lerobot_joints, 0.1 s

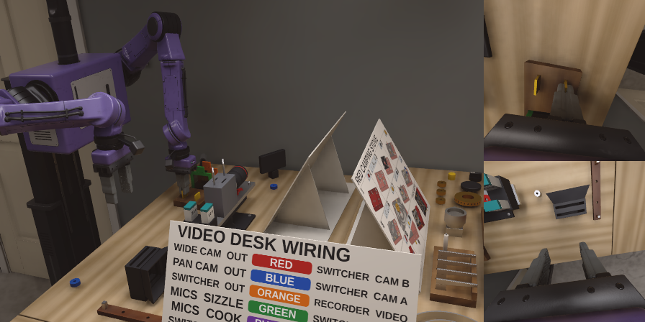R joints 136 76 47 118 66 105 4, 431 -342 251, 0 -1 -100, 1 -100 1, 54. L joints 129 -12 23 120 125 16 -24, 353 89 50, 0 1 -100, -100 6 1, 3. Torso joints 809. Base. Camera 1163 -1229 755, -38 85 -37, 92 38 -8
{"right_j1.pos": 135.5, "right_j2.pos": 75.7, "right_j3.pos": 46.6, "right_j4.pos": 117.8, "right_j5.pos": 66.4, "right_j6.pos": 104.8, "right_j7.pos": 4.2, "right_grip.pos": 58, "left_j1.pos": 129.0, "left_j2.pos": -12.1, "left_j3.pos": 23.0, "left_j4.pos": 120.3, "left_j5.pos": 125.4, "left_j6.pos": 15.9, "left_j7.pos": -23.7, "left_grip.pos": 3, "t1.pos": 808.8, "forward.pos": 0.0, "left.pos": 0.0, "turn_left.pos": 0.0}

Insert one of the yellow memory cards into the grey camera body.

{"right_j1.pos": 135.5, "right_j2.pos": 75.7, "right_j3.pos": 46.7, "right_j4.pos": 117.8, "right_j5.pos": 66.4, "right_j6.pos": 104.8, "right_j7.pos": 4.2, "right_grip.pos": 58, "left_j1.pos": 134.1, "left_j2.pos": -5.1, "left_j3.pos": 27.7, "left_j4.pos": 121.5, "left_j5.pos": 125.0, "left_j6.pos": 25.5, "left_j7.pos": -29.6, "left_grip.pos": 0, "t1.pos": 808.9, "forward.pos": 0.0, "left.pos": 0.0, "turn_left.pos": 0.0}
